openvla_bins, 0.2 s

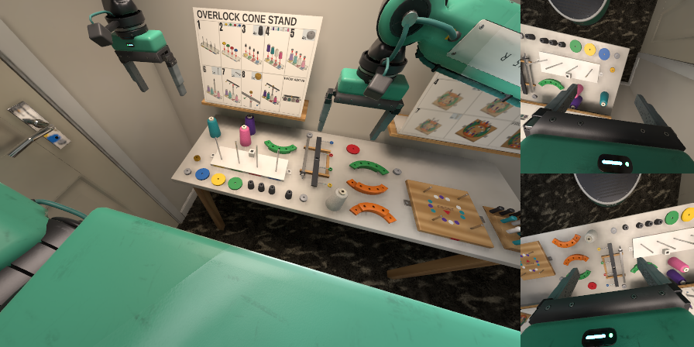R 206 -104 410, 0 59 81, -96 -22 16, 110. L -265 -231 469, 5 58 81, -97 -17 18, 110. Base. Camera 587, 0 -58 -81

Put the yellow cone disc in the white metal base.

128 128 128 128 128 128 255 113 131 134 131 131 119 255 128 128 128
